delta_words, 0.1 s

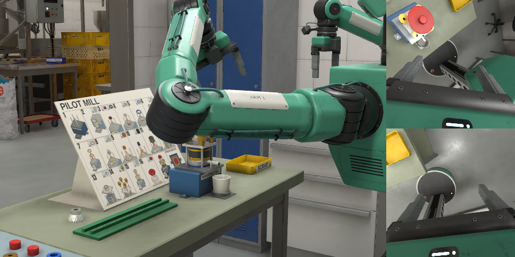R 439 136 1860, 0 100 0, 69 0 72, 110. L 75 129 1433, 39 85 36, 86 -48 19, 110. Camera 440, 0 17 99, 100 0 0

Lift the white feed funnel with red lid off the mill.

R right 0 tipaway 0 L left 8 down 7 away 25 tipnear 1 cw 7 tipleft 6
